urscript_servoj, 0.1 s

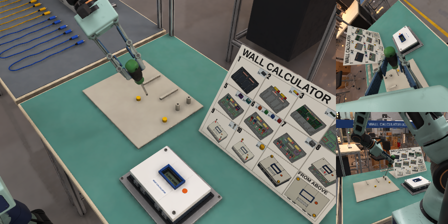R joints -48 30 -31 106 -38 64 -31, 495 -19 260, 11 -75 -65, -93 14 -33, 32. Torso joints 425. Base. Camera 140 -582 790, 44 52 -73, 76 -65 0
servoj([-0.8362, 0.5249, -0.5326, 1.8511, -0.6623, 1.1215, -0.5464])
rq_move(196)
set_torso([0.425])
set_base([0.000, 0.000, 0.0000])

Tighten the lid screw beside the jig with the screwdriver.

servoj([-0.7870, 0.5429, -0.5480, 1.8908, -0.7474, 1.1073, -0.6555])
rq_move(255)
